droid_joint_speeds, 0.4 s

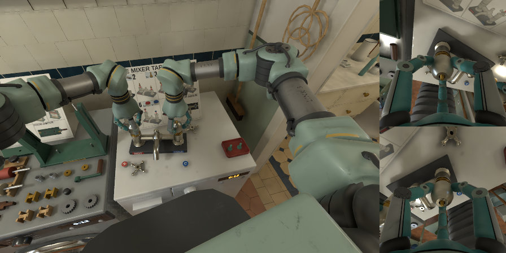R joints 92 31 -102 95 -118 93 21, 522 -146 984, 0 0 -100, -96 -27 0, 38, tips 0 -28 146, 23 13 146, -22 12 146. L joints 92 8 -105 66 -109 92 -20, 584 22 984, 0 0 -100, 64 -77 0, 38, tips 0 26 146, 24 -14 146, -23 -13 146. Torso joints 451. Base. Head -22 49. Camera 101 -31 1484, 61 -25 -75, -38 -93 0

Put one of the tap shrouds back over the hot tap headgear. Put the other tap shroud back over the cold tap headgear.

[-0.02, -0.01, 0.00, -0.02, -0.01, -0.02, 0.00, 0.84, 0.000, 0.000, 0.000, 0.000, 0.000, 0.000, 0.000, 0.000, 0.000, -0.02, -0.01, 0.00, -0.02, 0.00, -0.01, -0.01, 0.84, 0.000, 0.000, 0.000, 0.000, 0.000, 0.000, 0.000, 0.000, 0.000, 0.000, 0.000, 0.000, 0.000, 0.00, 0.00]
